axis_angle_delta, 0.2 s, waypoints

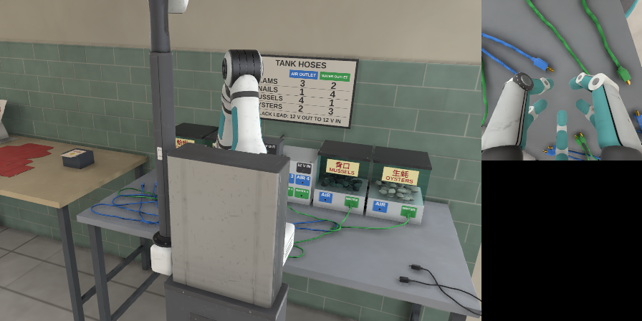R 385 215 69, 5 0 -100, -2 100 -1, 52, tips 0 -34 147, 32 -11 146, 20 27 147, -20 28 146, -33 -11 147. Base. Camera -824 -307 751, 88 34 -34, 37 -93 2

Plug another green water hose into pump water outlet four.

position: -4.0 2.6 -0.8; rotation: -0.01 0.17 0.99 11.9; gripper: 5.2; thumb: 0.0 0.0 0.0; index: 0.1 0.0 0.0; middle: 0.0 0.1 0.0; ring: 0.0 0.0 0.0; little: 0.0 0.0 0.0
